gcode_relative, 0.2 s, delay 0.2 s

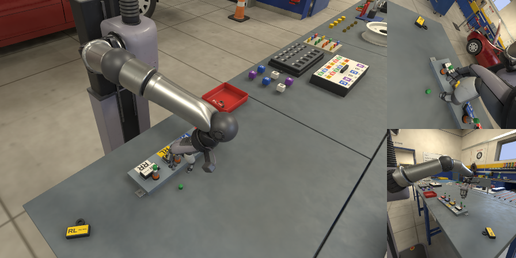R 517 -208 940, 0 0 -100, -92 -39 0, 27, tips 13 19 105, 20 59 106, 6 59 105, -8 34 55. Base. Camera 852 -548 1524, -49 55 -68, 72 69 4

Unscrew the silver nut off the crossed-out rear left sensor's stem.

G91 G1 X-16.9 Y12.6 Z2.4 A0.0 B-0.2 C-21.2 S27.7
